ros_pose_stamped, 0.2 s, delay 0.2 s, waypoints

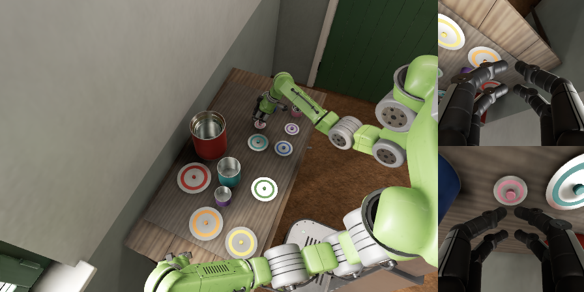R 555 -326 78, 35 9 -93, -24 97 0, 9, tips 18 -12 147, 18 12 146, -18 12 147, -18 -12 147. L 521 420 244, 25 -28 -93, 75 67 0, 8, tips 18 12 146, 18 -12 147, -18 -11 146, -18 11 146. Base. Camera 281 491 1167, 29 -46 -84, -90 -44 -6
right_pose: {position: {x: 0.5548, y: -0.3257, z: 0.0781}, orientation: {x: -0.117, y: 0.976, z: 0.022, w: 0.184}}
right_gripper: {position: 0.0085}
right_thumb: {thumb_x: 0.0183, thumb_y: -0.0124, thumb_z: 0.1466}
right_index: {index_x: 0.0184, index_y: 0.0121, index_z: 0.1464}
right_middle: {middle_x: -0.0184, middle_y: 0.0120, middle_z: 0.1467}
right_ring: {ring_x: -0.0184, ring_y: -0.0121, ring_z: 0.1468}
left_pose: {position: {x: 0.5211, y: 0.4200, z: 0.2444}, orientation: {x: 0.401, y: 0.896, z: -0.078, w: 0.173}}
left_gripper: {position: 0.0078}
left_thumb: {thumb_x: 0.0184, thumb_y: 0.0121, thumb_z: 0.1464}
left_index: {index_x: 0.0184, index_y: -0.0118, index_z: 0.1468}
left_middle: {middle_x: -0.0184, middle_y: -0.0115, middle_z: 0.1463}
left_ring: {ring_x: -0.0184, ring_y: 0.0112, ring_z: 0.1461}
base: {forward: 0.0000, left: 0.0000, turn_left: 0.000}

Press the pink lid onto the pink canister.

right_pose: {position: {x: 0.5553, y: -0.3251, z: 0.0732}, orientation: {x: -0.119, y: 0.975, z: 0.020, w: 0.187}}
right_gripper: {position: 0.0087}
right_thumb: {thumb_x: 0.0183, thumb_y: -0.0127, thumb_z: 0.1465}
right_index: {index_x: 0.0184, index_y: 0.0127, index_z: 0.1464}
right_middle: {middle_x: -0.0184, middle_y: 0.0121, middle_z: 0.1466}
right_ring: {ring_x: -0.0184, ring_y: -0.0124, ring_z: 0.1469}
left_pose: {position: {x: 0.5201, y: 0.4202, z: 0.2447}, orientation: {x: 0.405, y: 0.894, z: -0.080, w: 0.171}}
left_gripper: {position: 0.0083}
left_thumb: {thumb_x: 0.0184, thumb_y: 0.0118, thumb_z: 0.1465}
left_index: {index_x: 0.0184, index_y: -0.0123, index_z: 0.1465}
left_middle: {middle_x: -0.0184, middle_y: -0.0118, middle_z: 0.1464}
left_ring: {ring_x: -0.0184, ring_y: 0.0115, ring_z: 0.1462}
base: {forward: 0.0002, left: -0.0006, turn_left: 0.000}
